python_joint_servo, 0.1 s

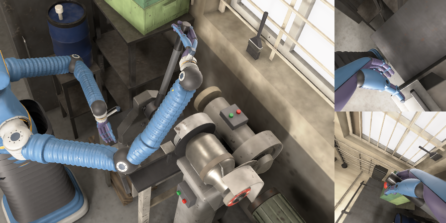R joints 101 47 -34 64 -53 71 -102, 699 -411 1809, -20 95 25, 95 24 -17, 3, tips 15 52 142, 22 79 141, 5 62 141, -11 69 136. L joints 66 10 -79 115 -114 95 15, 472 -246 941, 8 -74 -67, 7 -67 74, 62, tips 15 -3 144, 23 -80 142, 6 -80 142, -10 -80 137. Torso joints 422. Camera 23 -1347 2801, 36 48 -80, 85 -52 6
right.servo_j([1.770, 0.825, -0.592, 1.124, -0.930, 1.242, -1.779])
right.gripper.move(0.003)
right.move_thumb(0.015, 0.052, 0.142)
right.move_index(0.022, 0.079, 0.141)
right.move_middle(0.005, 0.062, 0.141)
right.move_ring(-0.011, 0.069, 0.136)
left.servo_j([1.145, 0.182, -1.386, 2.011, -1.985, 1.651, 0.269])
left.gripper.move(0.062)
left.move_thumb(0.015, -0.003, 0.144)
left.move_index(0.023, -0.080, 0.142)
left.move_middle(0.006, -0.080, 0.142)
left.move_ring(-0.010, -0.080, 0.137)
torso.move(0.422)

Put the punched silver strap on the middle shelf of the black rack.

right.servo_j([1.806, 0.811, -0.637, 1.044, -0.972, 1.262, -1.754])
right.gripper.move(0.000)
right.move_thumb(0.018, 0.074, 0.135)
right.move_index(0.021, 0.059, 0.138)
right.move_middle(0.005, 0.051, 0.138)
right.move_ring(-0.010, 0.067, 0.136)
left.servo_j([1.145, 0.181, -1.387, 2.011, -1.986, 1.652, 0.271])
left.gripper.move(0.061)
left.move_index(0.023, -0.079, 0.142)
left.move_ring(-0.010, -0.081, 0.137)
